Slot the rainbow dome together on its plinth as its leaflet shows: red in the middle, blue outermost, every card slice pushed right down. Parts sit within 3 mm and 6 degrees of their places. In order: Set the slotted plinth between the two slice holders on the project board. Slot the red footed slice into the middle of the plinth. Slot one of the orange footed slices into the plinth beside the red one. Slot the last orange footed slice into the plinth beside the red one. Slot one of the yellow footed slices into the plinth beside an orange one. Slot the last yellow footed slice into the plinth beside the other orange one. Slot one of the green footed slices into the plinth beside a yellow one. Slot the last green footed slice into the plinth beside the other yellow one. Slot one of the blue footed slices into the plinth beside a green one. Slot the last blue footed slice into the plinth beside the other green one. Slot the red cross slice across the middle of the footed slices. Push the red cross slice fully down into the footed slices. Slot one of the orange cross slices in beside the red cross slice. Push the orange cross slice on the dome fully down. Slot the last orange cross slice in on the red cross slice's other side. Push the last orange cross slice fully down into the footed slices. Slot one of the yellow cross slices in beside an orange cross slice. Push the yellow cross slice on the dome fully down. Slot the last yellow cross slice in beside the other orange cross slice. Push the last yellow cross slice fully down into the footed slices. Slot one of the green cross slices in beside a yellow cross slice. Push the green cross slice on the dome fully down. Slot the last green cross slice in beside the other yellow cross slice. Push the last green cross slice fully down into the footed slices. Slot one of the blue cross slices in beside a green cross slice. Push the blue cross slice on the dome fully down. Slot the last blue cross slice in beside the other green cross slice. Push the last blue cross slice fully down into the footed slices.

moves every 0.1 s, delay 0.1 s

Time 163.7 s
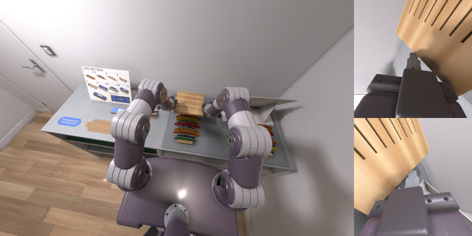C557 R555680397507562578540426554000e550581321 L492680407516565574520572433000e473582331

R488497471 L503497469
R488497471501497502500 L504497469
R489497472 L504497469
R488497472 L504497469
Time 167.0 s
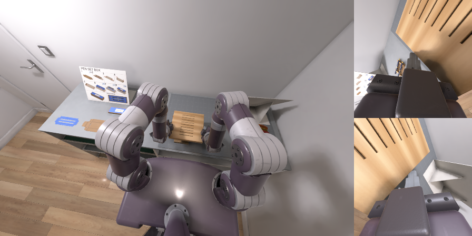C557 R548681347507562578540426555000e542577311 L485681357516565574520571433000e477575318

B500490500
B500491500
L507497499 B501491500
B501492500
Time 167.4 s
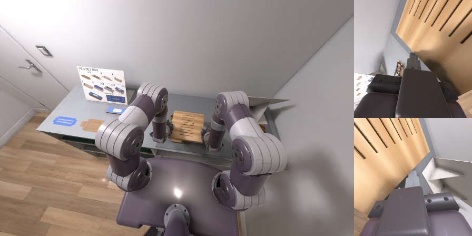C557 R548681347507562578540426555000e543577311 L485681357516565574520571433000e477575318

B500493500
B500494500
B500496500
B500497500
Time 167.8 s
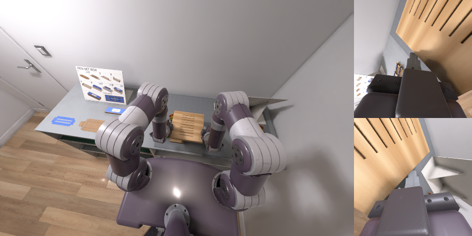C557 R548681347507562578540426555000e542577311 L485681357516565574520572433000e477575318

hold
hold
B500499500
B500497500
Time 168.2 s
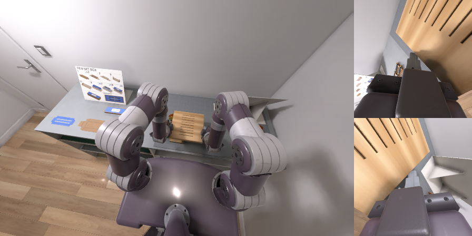C557 R548681347507562578540426555000e543577311 L485681357516565574520572433000e478575318

B500495500
B500493500
B500492500
B500491500
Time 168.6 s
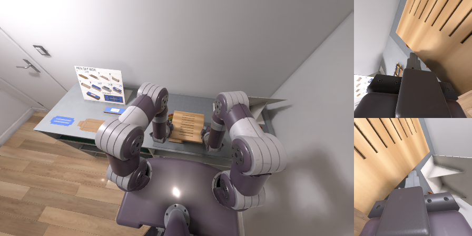C557 R548681347507562578539426555000e543577311 L485681357516565574520571433000e478575318

B500491500
B500490500
B500490499
B500490499
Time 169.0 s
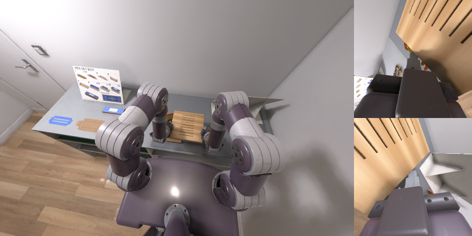C557 R548681347507562578539426555000e542577311 L485681357516565574520571433000e477575318

B500489500
B500489500
B500490500
B500491500
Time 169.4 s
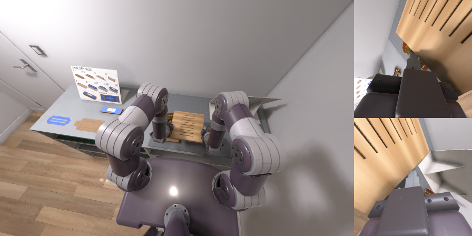C557 R548681347507562578540426555000e542577311 L485681357516565574520572433000e477575318

B500492500
B500493500
B500494500
B500495500
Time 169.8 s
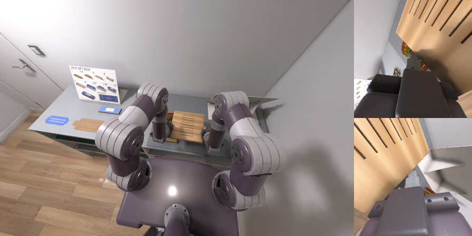C557 R548681347507562578540426555000e542577311 L485681357516565574520572433000e477575318

hold
B500499500
B500499500
B500498500
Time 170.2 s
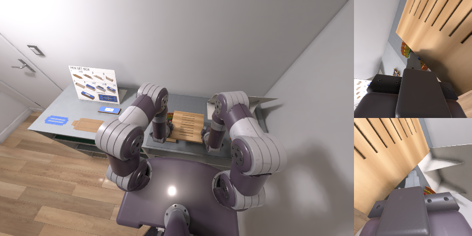C557 R548681347507562578540426555000e543577311 L485681357516565574520572433000e477575318

B500497500
B500495500
B500494500
B500493500
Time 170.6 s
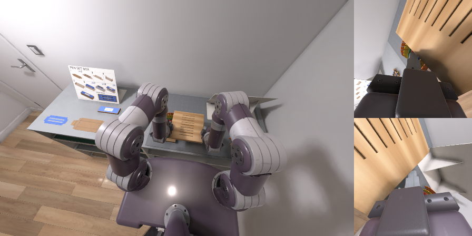C557 R548681347507562578539426555000e543577311 L485681357516565574520571433000e478575318

B501492500
B501491500
B500490499
B500489499
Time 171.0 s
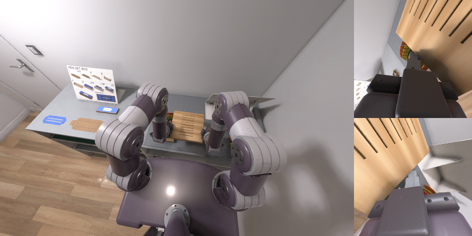C557 R548681347507562578539426555000e542577311 L485681357516565574520571433000e477575318

B500489500
B500490500
B500490500
B500490500
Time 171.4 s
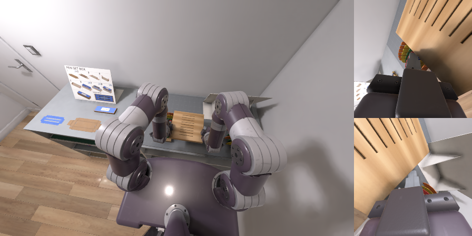C557 R548681347507562578540426555000e542577311 L485681357516565574520572433000e477575318

B500491500
B500492500
B500493500
B500494500
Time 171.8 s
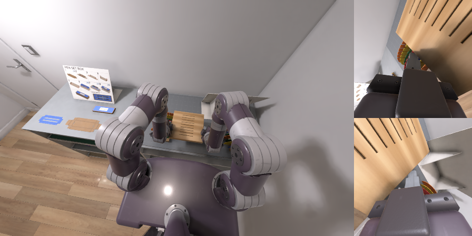C557 R548681347507562578540426555000e542577311 L485681357516565574520572433000e477575318

B500495500
B500497500
hold
B500499500
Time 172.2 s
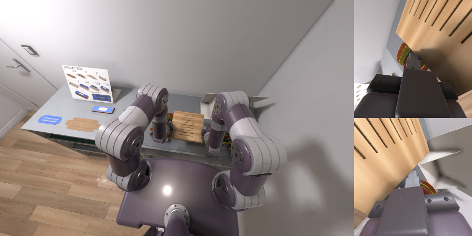C557 R548681347507562578540426555000e542577311 L485681357516565574520572433000e477575318

B500498500
B500497500
B500495500
B500494500
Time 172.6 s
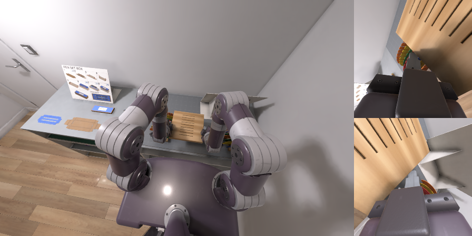C557 R548681347507562578539426555000e543577311 L485681357516565574520571433000e478575318

B500493500
B500492500
B500491500
B500490499
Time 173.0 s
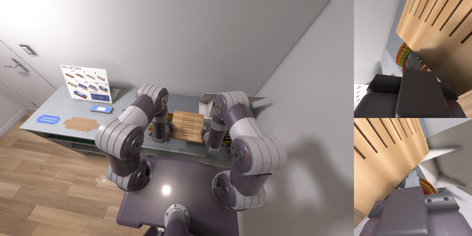C557 R548681347507562578539426555000e542577311 L485681357516565574520572433000e477575318

B501489499
B501489500
B500490500
B500490500
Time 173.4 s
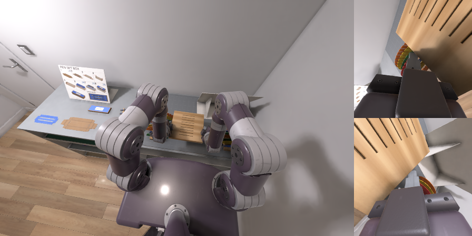C557 R548681347507562578540426555000e542577311 L485681357516565574520572433000e477575318

B500490500
B500490500
B500492500
B500493500
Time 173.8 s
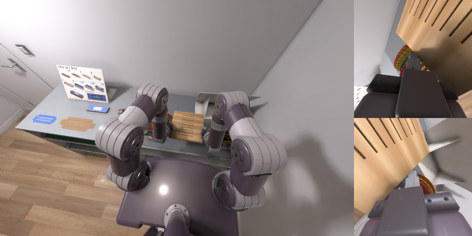C557 R548681347507562578540426555000e542577311 L485681357516565574520572433000e477575318

B500494500
B500495500
B500496500
hold
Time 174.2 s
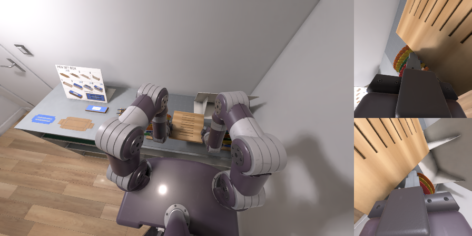C557 R548681347507562578540426555000e542577311 L485681357516565574520572433000e477575318

hold
B500498500
B500496500
B500494500
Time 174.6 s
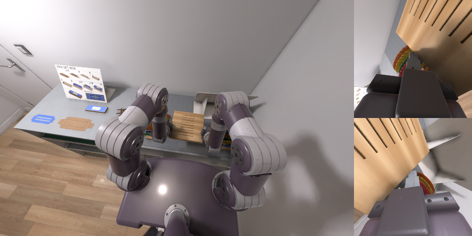C557 R548681347507562578539426555000e543577311 L485681357516565574520571433000e478575318

B500493500
B500491500
B500490499
B500490499
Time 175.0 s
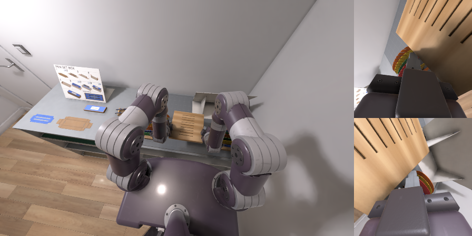C557 R548681347507562578540426555000e542577311 L485681357516565574520571433000e477575318

B500490500
B500491500
B500492500
B501494500
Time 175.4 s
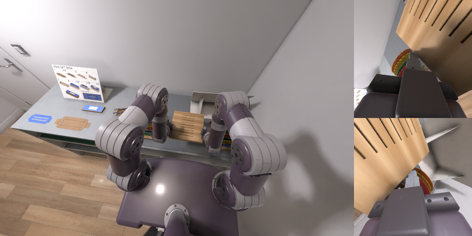C557 R548681347507562578540426555000e542577311 L485681357516565574520572433000e477575318

B501496500
hold
hold
hold
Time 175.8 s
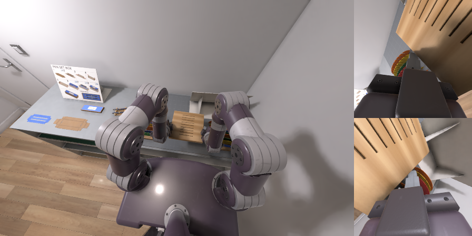C557 R548681347507562578540426555000e542577311 L485681357516565574520572433000e477575318

hold
hold
hold
R493501502 L508500499
R492506502 L508505499
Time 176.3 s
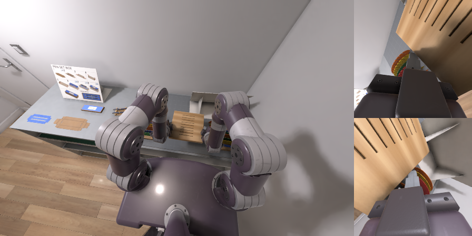C557 R548681347507562578540426555000e543577311 L485681357516565574520572433000e478575318

R492513502 L507513499
R491519502 L507520499
R491525502 L507525499
R491527502 L507527499
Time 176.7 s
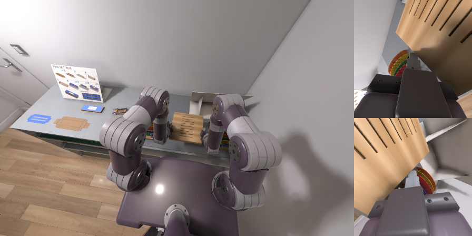C557 R548687348507562578539426555000e542583314 L485688357516565574520572433000e479581321

R491528502 L507528499
R491528501 L507528499
R491527501 L507527498
R491525501 L507525498
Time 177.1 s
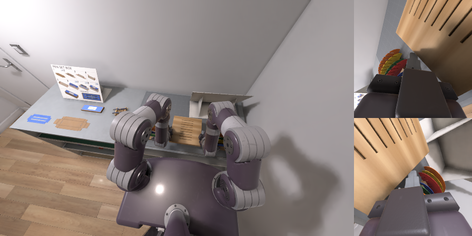C557 R548700348507562578539426555000e541597317 L484700357516565575520572433000e480595324

R491520502 L507520498
R491514502 L507514499
R492507501 L508508499
R492503501 L508504499
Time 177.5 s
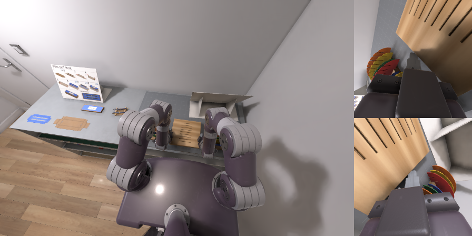C557 R547710348507562578539426555000e541607318 L484710357516565574520572433000e480605325

hold
R492499502
hold
hold
R497499501 L503500500
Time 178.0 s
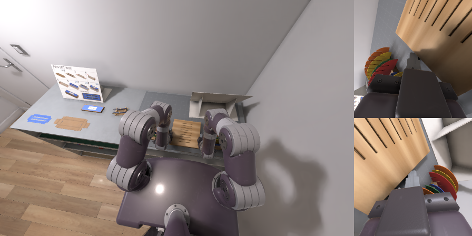C557 R547711348507561579540426554000e541609318 L484712358516564575520572434000e480607326

R502499500 L499500500
R507498499 L493498501
R511494498 L489493502
R510484497 L491483501500500499500
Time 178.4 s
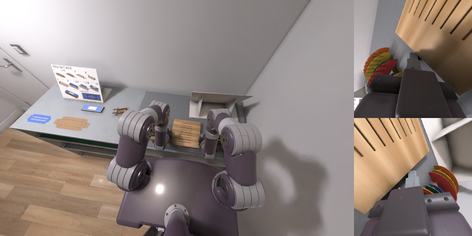C557 R549711348505561579540426555000e545609318 L483711358518564574520572433000e477607327

R506475497 L494474499
R503473498 L497474499
R502478499 L498479500
R502486500 L498486500
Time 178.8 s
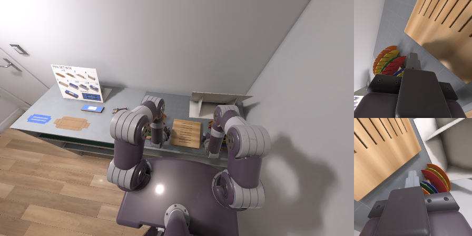C557 R552703347504561579540426555000e549600317 L480703358519564574520571433000e472598327

R501492500 L499492500
R500496500 L500497500
hold
R500499499
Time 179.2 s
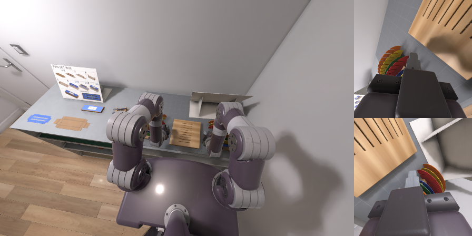C557 R552699347504561579540426555000e550596317 L480699358519565574520571433000e472594327

hold
hold
Re501502509 Le500500499
hold
hold
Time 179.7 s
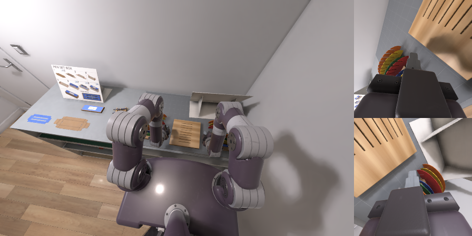C557 R552700347504561579540426555000e550598318 L480700359519564574520571433000e472595327

hold
hold
R500498499500500500510 L499498499500500500510
R504495501496499500500 L496494501497501502500
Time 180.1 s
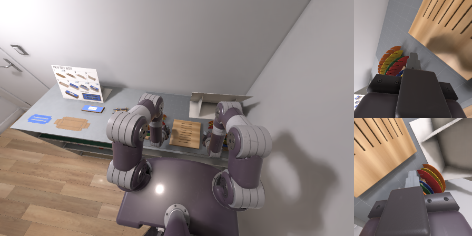C557 R552700347504561579540426555000e550598319 L480700358519564574520571433000e472595326

R509490503491498499500 L492489504492502505500
R517486504483498496500 L485483507486502509500
R524483506475498493500 L479478509480502513500
R530483507471496493500 L473479511476504515500
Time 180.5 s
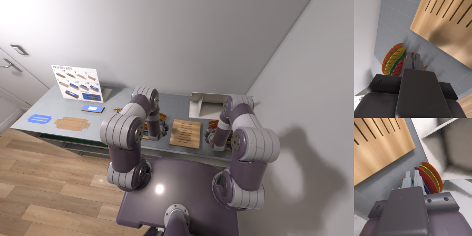C557 R557696349505574567536436568010e555587318 L475695361514576564512562423010e468585326

R531486507470494494500 L472483511474506514500
R526490506476494496500 L477489510478505510500
R518494505482495499500 L483493508484504506500
R515497504486496500500 L486497505487504504500
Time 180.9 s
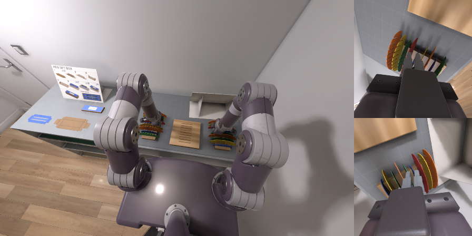C557 R568691352506592539527461588010e561570315 L466690365504592538499538407010e462569325

R517497504487497499500 L486497504488503504500
R520498505485496500500 L482498507487504504500
R528500510482494503500 L473500514483506503500
R533502514482494504500 L469502517482506502500
